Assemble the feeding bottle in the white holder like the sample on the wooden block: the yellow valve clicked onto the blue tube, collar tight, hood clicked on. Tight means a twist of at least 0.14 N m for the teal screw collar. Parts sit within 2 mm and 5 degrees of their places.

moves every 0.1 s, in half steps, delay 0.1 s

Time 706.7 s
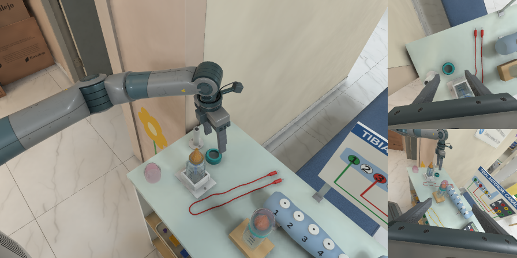C552 R554638251517559579595470502128e523668155 L525699386512599498553492415079e436655395

L501574512502462518500
L497558508502470514500
L496536504503480508500
L496518500502490504500
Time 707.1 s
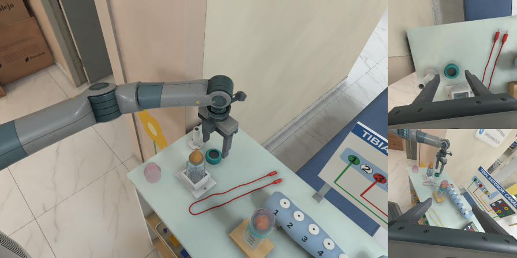C552 R554638251517559579595470502128e523668155 L525711388501600500570499428079e440658390

hold
hold
hold
hold
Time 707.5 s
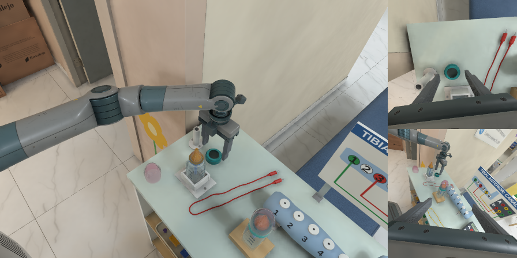C552 R554638251517559579595470502128e523668155 L525713388500600500572500430079e441658390

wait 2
L498508502
L498522502
L496540502
L496552500
L496550500
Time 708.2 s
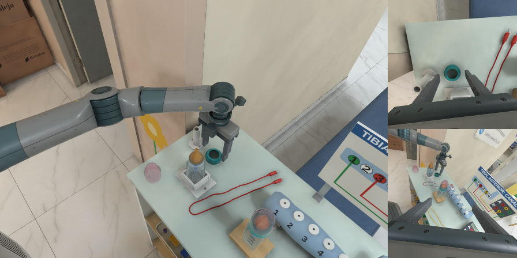C552 R554638251517559579595470502128e523668155 L525718388500600500572500430079e440661389

L498542500
L498524500
hold
L496502500
